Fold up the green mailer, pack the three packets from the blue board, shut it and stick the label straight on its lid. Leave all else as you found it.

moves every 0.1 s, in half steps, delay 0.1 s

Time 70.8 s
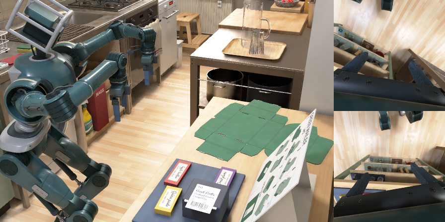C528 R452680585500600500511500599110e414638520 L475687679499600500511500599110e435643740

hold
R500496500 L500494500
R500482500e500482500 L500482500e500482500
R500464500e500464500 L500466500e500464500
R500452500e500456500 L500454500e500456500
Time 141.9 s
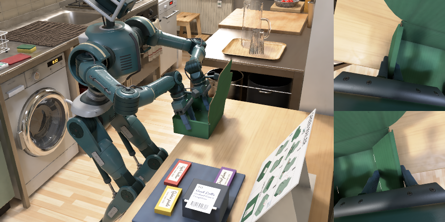C528 R523709609535593486462501408056e462652554 L546716656535593486462500408009e536668738

R512524485
R514528484
R514526486
R508518490
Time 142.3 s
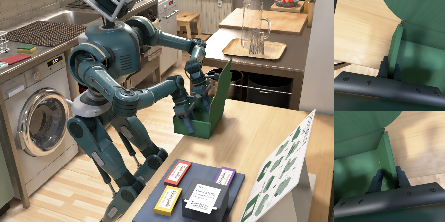C528 R524713606535593486462500408037e461653554 L546716656535593486462500407009e536668738

R504508495
hold
hold
R497502490500500500464
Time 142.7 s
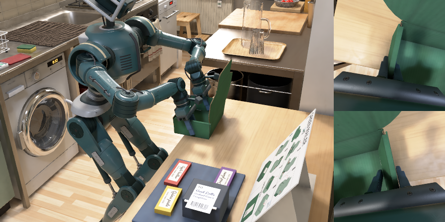C528 R525715605535593486462500408036e461654553 L546716656535593486462500407009e536668738

R495500485
R496500488
hold
hold
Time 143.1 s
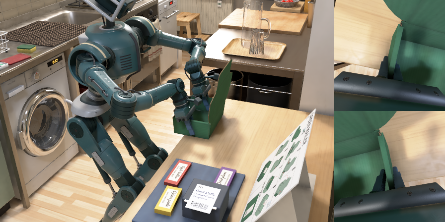C528 R525715603535593486462501408016e459654552 L546716656535593486462500407009e536668738

hold
hold
R516484497 L512490491
R529470489500502500500 L529476483499504502500
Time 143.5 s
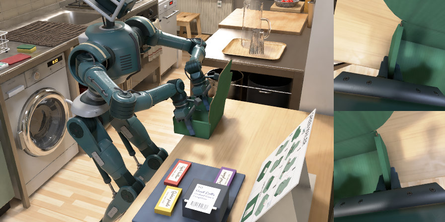C528 R525715603534593486462500408009e459654552 L546716656535593486462500407009e536668738

R545472480 L549474471
R556484473501502498500 L557482465500504500500
R563488472501504498500 L562486463
R559488472 L560488464498504499500
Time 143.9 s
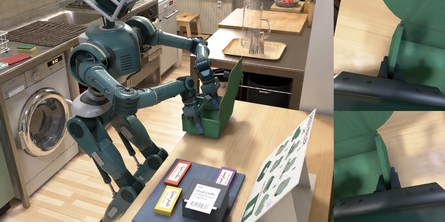C528 R535710597533593485460499408009e461652553 L558712650534593485460500408009e537665734

R536492483e514492509 L534492476
R514498496e504490501 L510496489
Re500500500
hold
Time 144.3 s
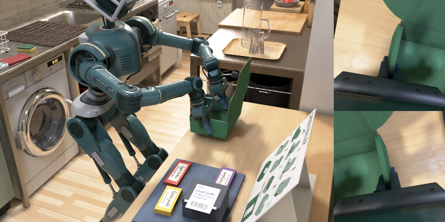C528 R541709594533593485459499409009e464650555 L565711647534593485459500409009e538664729

hold
hold
B500498502
B501494505
B502489508
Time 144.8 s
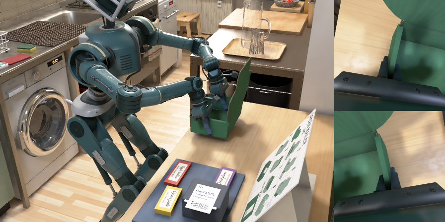C528 R541709594534593485459499409009e464651555 L565711647534593485460500409009e538664729

B502485510
B503481513
B504477516
B505474520
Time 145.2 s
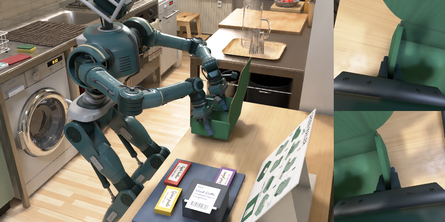C528 R542709591534593486462499407009e466651550 L564711645534593486462500407009e535664727

B505471522
B505469523
B506466524
B507465525
